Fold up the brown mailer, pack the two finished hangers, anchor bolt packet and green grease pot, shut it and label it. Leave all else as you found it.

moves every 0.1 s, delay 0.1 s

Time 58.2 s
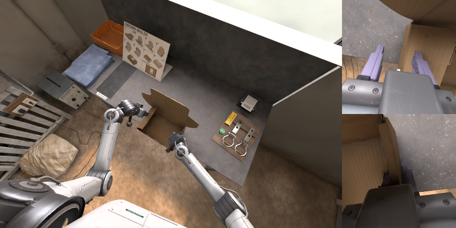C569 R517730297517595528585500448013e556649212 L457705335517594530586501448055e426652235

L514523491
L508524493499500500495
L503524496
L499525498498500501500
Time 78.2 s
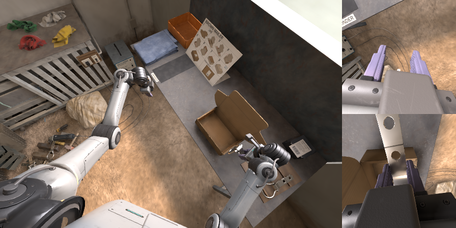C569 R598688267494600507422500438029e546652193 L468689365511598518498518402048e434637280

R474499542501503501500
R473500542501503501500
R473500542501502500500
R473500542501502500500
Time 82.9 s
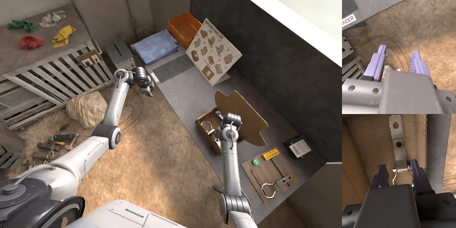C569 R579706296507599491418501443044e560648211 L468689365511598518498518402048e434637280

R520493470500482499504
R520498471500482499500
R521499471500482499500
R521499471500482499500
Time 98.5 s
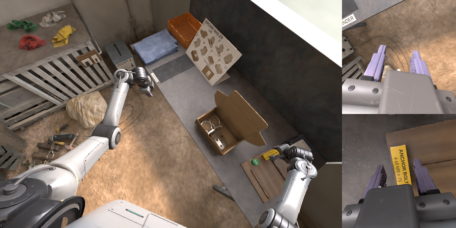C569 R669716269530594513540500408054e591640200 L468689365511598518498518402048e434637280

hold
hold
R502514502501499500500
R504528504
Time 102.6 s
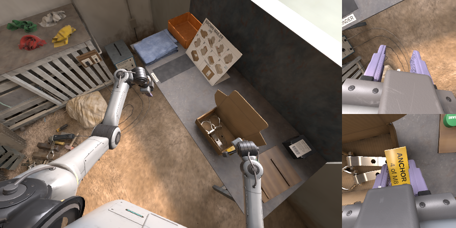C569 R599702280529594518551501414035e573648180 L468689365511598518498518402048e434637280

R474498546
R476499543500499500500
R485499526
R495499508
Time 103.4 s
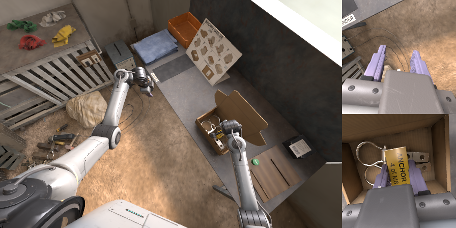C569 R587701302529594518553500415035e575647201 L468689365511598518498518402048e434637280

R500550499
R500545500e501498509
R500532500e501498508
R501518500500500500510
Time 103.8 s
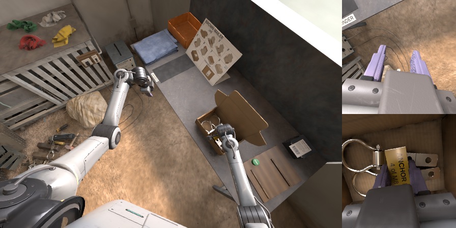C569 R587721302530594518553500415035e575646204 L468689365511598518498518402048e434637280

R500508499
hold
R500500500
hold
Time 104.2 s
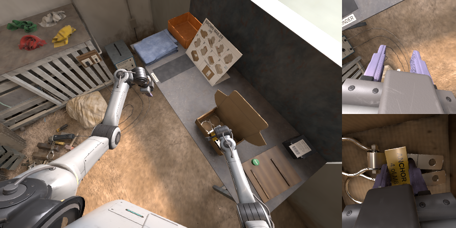C569 R587726302530594518553500415035e575646206 L468690365511598518498518402048e434637280

hold
hold
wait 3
R500496500
R500477500
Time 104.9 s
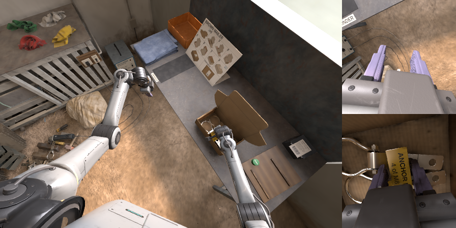C569 R587726302529594518553500415045e575646206 L468689365511598518498518402048e434637280

R500458499
R503451495500500501500
R506453488499499501503
R513468474498500502500
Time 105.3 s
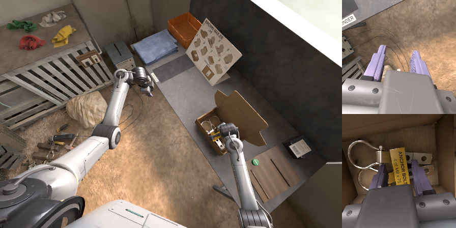C569 R588708300529594519553501415045e575647201 L468689365511598518498518402048e434637280

R519483461498500503505
R522493453497500503500
R523497452497500503500
R523498453498500504500
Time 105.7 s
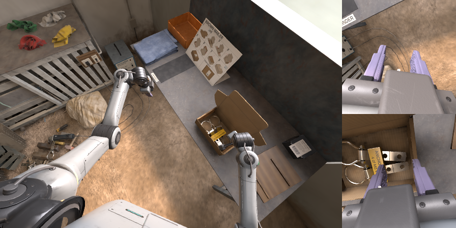C569 R596701283524596516553500415050e569650187 L468690365511598518498518402048e434637280

R523498452497500504504
R523498452497500503500
R525498454497501503500
R530499458
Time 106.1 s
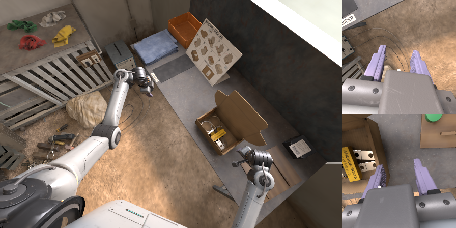C569 R606700262519597512553501415054e553651178 L468689365511598518498518402048e434637280

R536501467500500499504
R544504485503500495500
R550508502505501492500
R549514512505501491500e546496488
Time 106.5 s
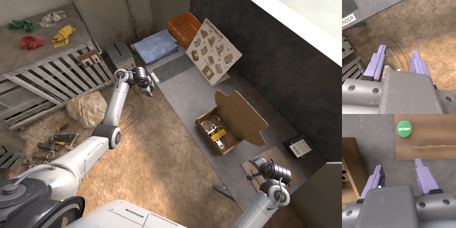C569 R623701251522596515553501415058e547652179 L468689365511598518498518402048e434637280

R541522515505501491500e548493486
R525534510503501494500
R509541505
R501527502501500499500
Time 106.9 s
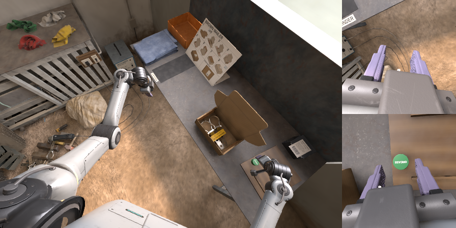C569 R638713255532593519552500414058e565649175 L468689365511598518498518402048e434637280

R500509501
hold
hold
R499514500
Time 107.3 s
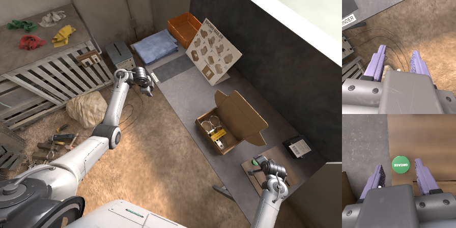C569 R638717255532593520552500415058e567649174 L468689365511598518498518402048e434637280

R499527500
R500528501
R500521501
R500512500
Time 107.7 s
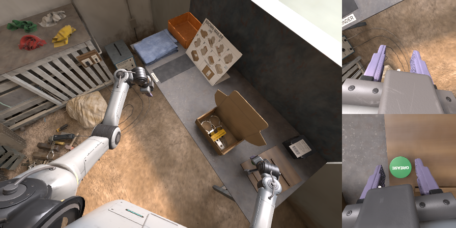C569 R638728256532593520552500414058e569649176 L468689365511598518498518402048e434637280

hold
hold
R500499500500500500471
hold
hold
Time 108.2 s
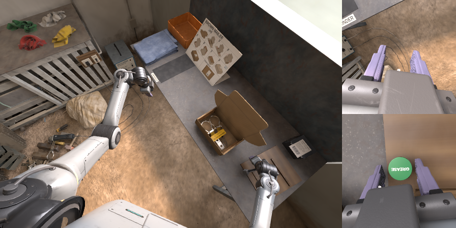C569 R638729256532593520552500415058e570649176 L468689365511598518498518402048e434637280

hold
hold
hold
R500500500500500500490
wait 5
R499485499
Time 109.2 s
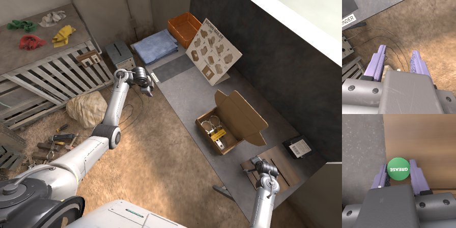C569 R638729256532593520552500415039e570649176 L468689365511598518498518402048e434637280

R497469499
R492461499
R485458502
R474463507
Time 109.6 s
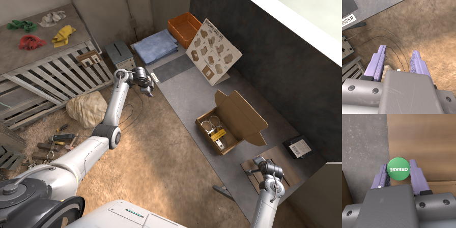C569 R636718255532593520552500415039e566649173 L468689365511598518498518402048e434637280

R466471514500499500500
R464480523
R467486531
R471491538
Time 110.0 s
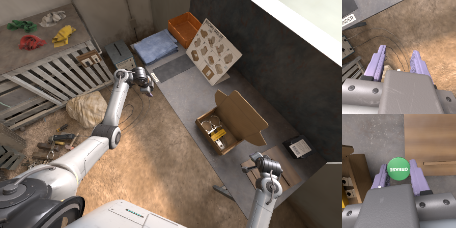C569 R623705261532593520553500415039e563649171 L468689365511598518498518402048e434637280

R474495541500499501500
R475498542
R475498543
R475498543500500500500
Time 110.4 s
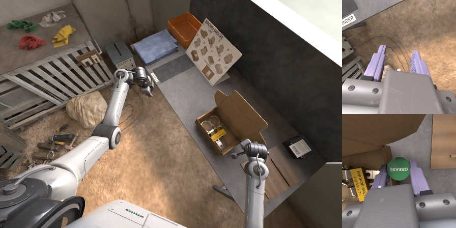C569 R611702279532593520553500415039e570649180 L468689365511598518498518402048e434637280

R477498540
R486498524
R496499507
R500501499
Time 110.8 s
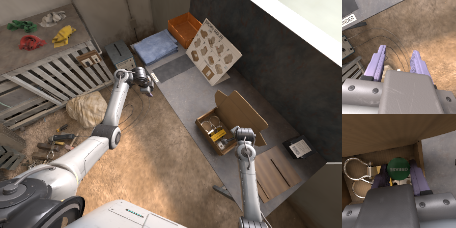C569 R602701295532593520553500415039e574648193 L468689365511598518498518402048e434637279

hold
R500503501
R502519502
R504536503e503499506
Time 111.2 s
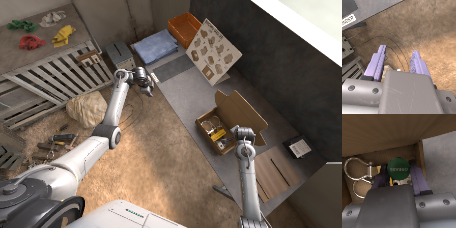C569 R602702295532593520553500415039e574648194 L468689365511598518498518402048e434637280

R505542503
R506542503
R504539503
R503534502
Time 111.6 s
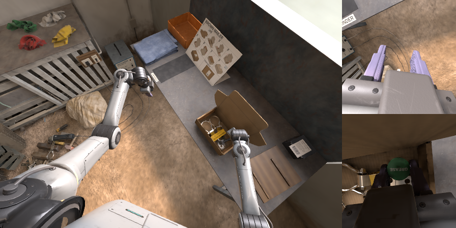C569 R604719296532593520553500415039e574648198 L468689365511598518498518402048e434637280

R502523501
R501513500500500500510
R500506500500500500508
hold
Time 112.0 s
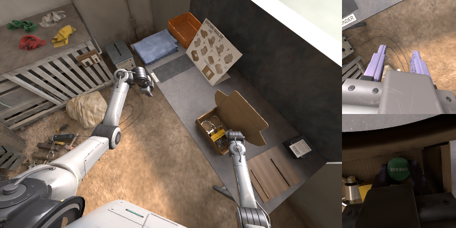C569 R605730297532593520553500415039e574647202 L468689365511598518498518402048e434637280

hold
hold
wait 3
R500497499
R497478498
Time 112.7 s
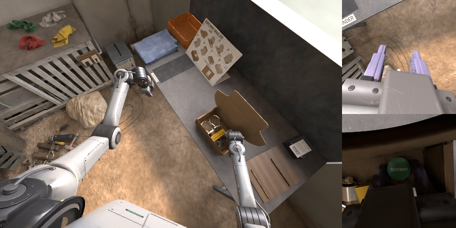C569 R605731297532593520553500415047e573647202 L468689365511598518498518402048e434637280

R495458496
R494449495500499500500
R492451497499497500500
R488461500498492499500
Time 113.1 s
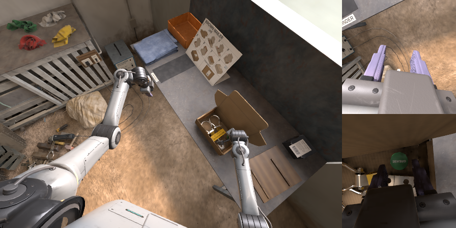C569 R603715295531593520554500416047e574648196 L468689365511598518498518402048e434637280

R485474502497486499500
R485486503496482499500
R486493504495482499500
R487497504495482499500
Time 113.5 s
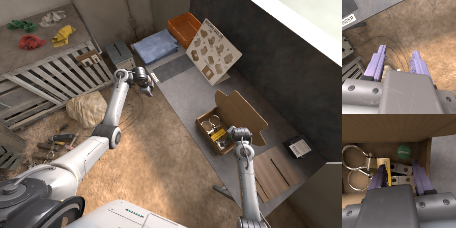C569 R597703296529593522569496427047e573648193 L468689365511598518498518402048e434637280

R487498505496482499500
R486499504496482499500
R487500504496483498500
R487500505496483499500
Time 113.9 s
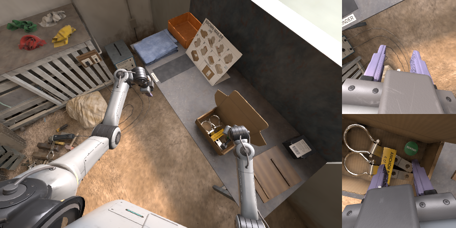C569 R591702297524594523586490450047e571649195 L468689365511598518498518402048e434637280

R487500505496482499500
R486499504496482499500
R487500504496482499500
R487500504496482499500
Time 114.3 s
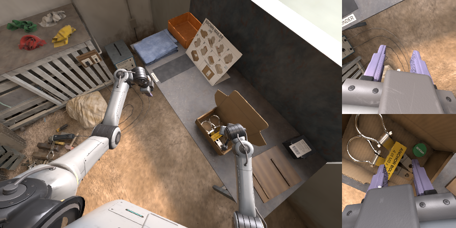C569 R585702299520595523596486475047e569649197 L468689365511598518498518402048e434637280

R487500504495483499500
R487500503495483499500
R486499504496482499500
R487499504496482499500
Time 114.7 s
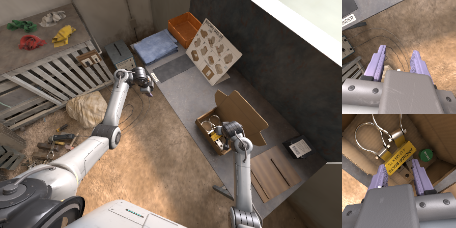C569 R580702301515596521599484503047e567649201 L468689365511598518498518402048e434637280

R487500504496483499500
R487500504496483499500
R488500503496483499500
R492500502497490499500
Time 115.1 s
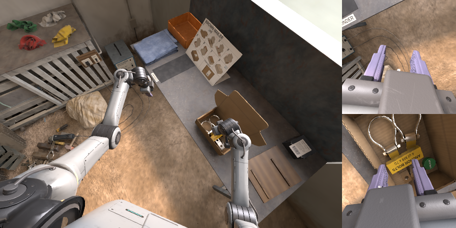C569 R574701303512597519594483531047e564649205 L468689365511598518498518402048e434637280

hold
R500500500500500500500
hold
B500500499
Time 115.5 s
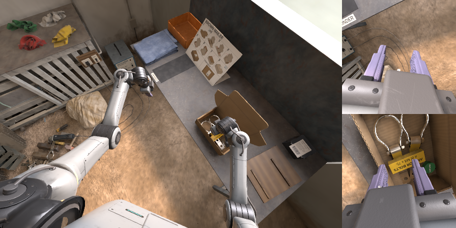C569 R572701303511598518590483540047e563649207 L468689365511598518498518402048e434637280

B501499492
B502498479
R502499500 B503496464
B504494450
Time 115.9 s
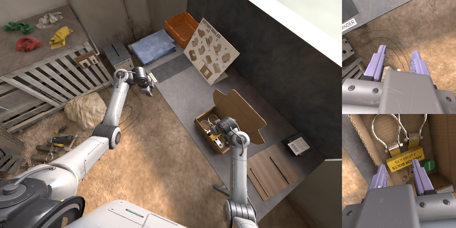C569 R571702303511598518590483540047e563649207 L467689365511598518498518402048e434637280

B505493440
B506492433
B506492431
B506492431
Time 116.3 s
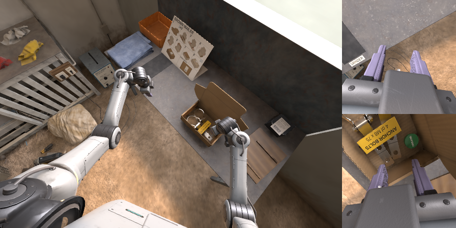C569 R572701303511598518590483539047e563649207 L468689365511598518498518402048e434637280

B505493434
B505493442
B504494453
B503496465
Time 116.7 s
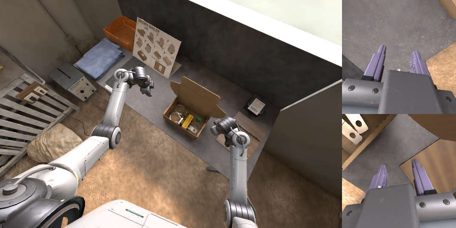C569 R572701303511598518590483540047e563649207 L468689365511598518498518402048e434637280

B502498480
hold
hold
hold
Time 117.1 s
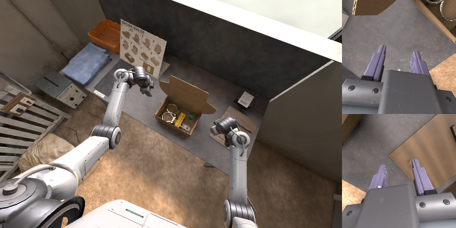C569 R572701303511598518590483540047e563649207 L468689365511598518498518402048e434637280

hold
hold
hold
hold
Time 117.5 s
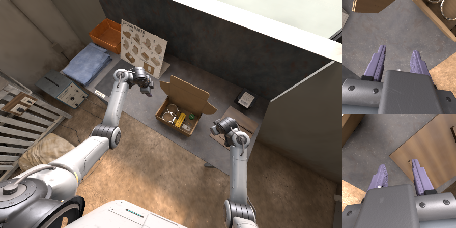C569 R572701303511598518590483539047e563649207 L468689365511598518498518402048e434637280

R500496500e500496500 L500496500e500496500
R500489500e500489500 L500489500e500489500
R500482500e500482500 L500481501e500482500
R500476500e498480500 L500476500e502479500
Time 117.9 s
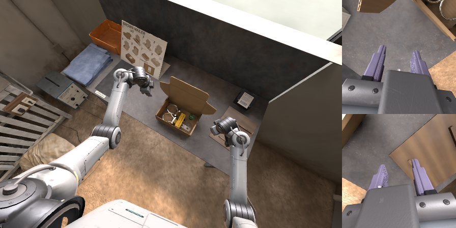C569 R572701303511598518590483539047e563650207 L468689365511598518498518402048e434638280

R500474500e496480501 L500474500e504479501
R500478500e498481501 L501478500e503480500
R500481500e500480500 L501481500e500480500
R500481500e501479500 L500482499e499480500
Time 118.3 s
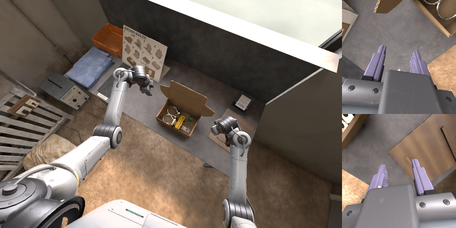C569 R572699303511598518590483539047e562650207 L468687365511598518498518402048e435638280

R499484500e503479499 L499484500e497480499
R499491500e504484499 L500491500e495485499
hold
hold
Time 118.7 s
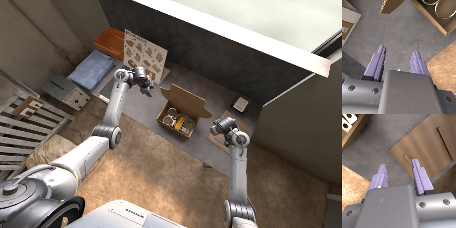C569 R572702303511598518590483540047e563649207 L468690365511598518498518402048e434637280

hold
hold
R501499503500499500500 L499502503
R504500515500495499500 L498516514499497499500
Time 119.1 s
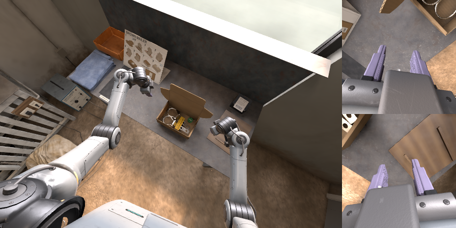C569 R572701303511598518590483540047e563649207 L468690365511598518498518402048e434637280

R506500527499490498504 L496530526499495499503
R506499526498486498500 L498527527501502501500
R503499517498484498507 L503516520503512502506
R500500510499484497500 L508508511503517503500
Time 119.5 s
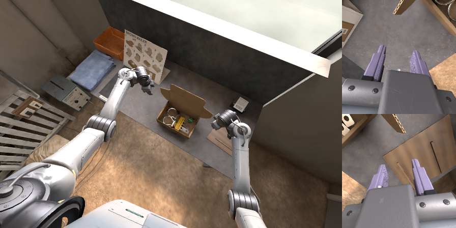C569 R574701313510598518582482555047e567646216 L467700374511598517496518402048e430631287

R500500509499484497510 L508503507502518503509
R500500510498484497500 L509500505502518503500
R500500510498484497503 L509500505503518503503
R500500509498484497500 L509500505502518503500
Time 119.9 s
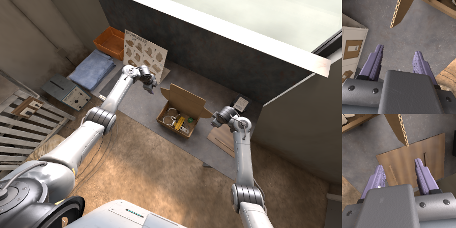C569 R574701317511598518565480574061e570642222 L471701378511598518469520407060e431625293

R500500507499485497500 L508500504502517503500
R500500505499490499500 L506499503501511502500
hold
R499500500500500500500
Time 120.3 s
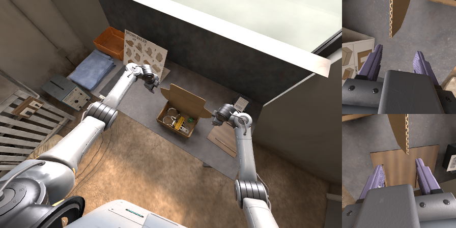C569 R574702320510598517550480584060e573639226 L474701379511598518450521416060e433621296

hold
hold
R489505509 L513506494
R478511516500500500482 L525511488501500500484
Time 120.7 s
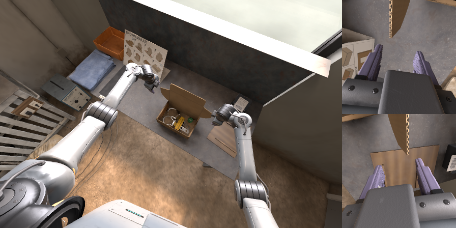C569 R573702320511598518550479584060e573639226 L474702379511598518450521416060e434621296

R477511514 L527512485
R481508508501500500460 L519510486500500500460
R485505500501500500460 L509506487500500500460
R490502494500500500460 L499502489500500500460
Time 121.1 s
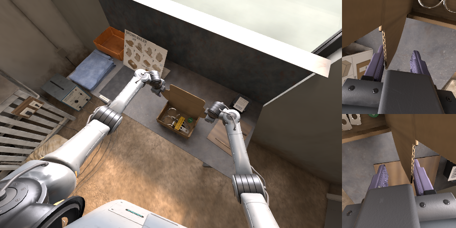C569 R564706326511598518550479584040e571637231 L484706373511598518450521416041e437625293

R494501494500500500468 L497501493500500500466
hold
hold
L500500500
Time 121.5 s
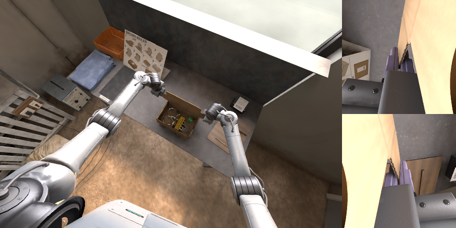C569 R562707324511598518550479584007e570638230 L484707370511598518450521416007e435627291

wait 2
R498501497501508502500 L499501496499492499500
R495501494502515503500 L497501493498485497500
R494502493502517503500 L497502491498482497500
R494502494502518504500 L498502491498482497500
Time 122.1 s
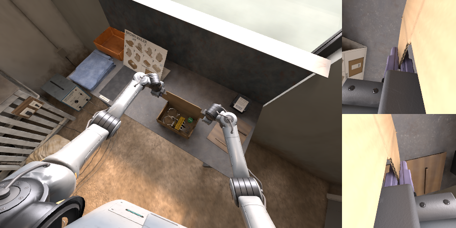C569 R561707323511598518560479577007e569640228 L483707369510598518460521411007e435629289

R493502494502518504500 L499502491498482497500
R493502495502518503500 L499502491498482496500
R492502496502518503500 L500502491498482496500
R492502496502518504500 L501502491498482497500
